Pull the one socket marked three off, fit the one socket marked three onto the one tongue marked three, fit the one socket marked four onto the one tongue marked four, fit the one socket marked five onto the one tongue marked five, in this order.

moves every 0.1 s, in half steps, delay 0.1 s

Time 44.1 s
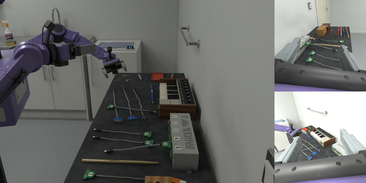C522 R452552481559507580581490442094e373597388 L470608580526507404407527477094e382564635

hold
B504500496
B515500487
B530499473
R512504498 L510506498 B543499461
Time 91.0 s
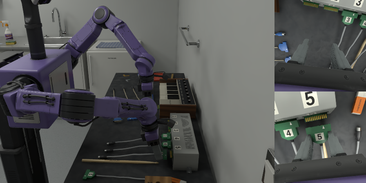C522 R520666478527596498493500400038e457580419 L512638535509600499493500400055e458538587

hold
hold
hold
hold
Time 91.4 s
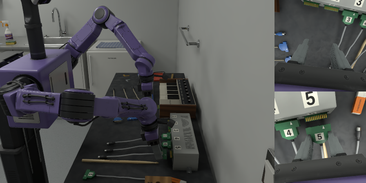C522 R520666478527596498493500400038e456579419 L512638535509600499493500400055e458538587

hold
hold
hold
hold
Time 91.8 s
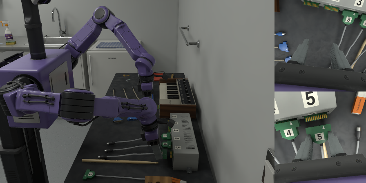C522 R520666478527596498493500400038e456579419 L512638535509600499493500400055e458538587

hold
R508498500
R516498500
R520498499
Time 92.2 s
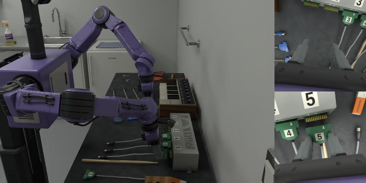C522 R521665478527596498493500400038e457579419 L512638535509600499493500400055e458538587

R518500499
R514500498
R514500500
R514498498
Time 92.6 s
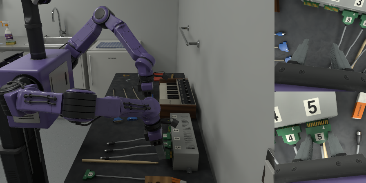C522 R523665478526596498493500400038e457580421 L512638535509600499493500400055e458538587

R518498499
R522500499
R524500497
R522500497
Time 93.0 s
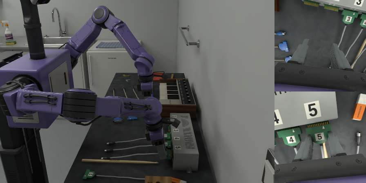C522 R524665478525597498493500400038e458581422 L512638535509600499493500400055e458538587

L504502500
R508500498
R498500500
hold
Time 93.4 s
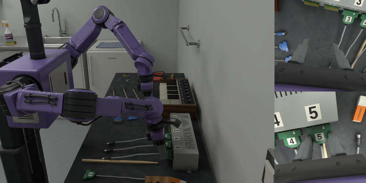C522 R525665477525597498493500400038e458581422 L512638535509600499493500400055e458538587

R496498500
hold
hold
hold
R500498500500500500516
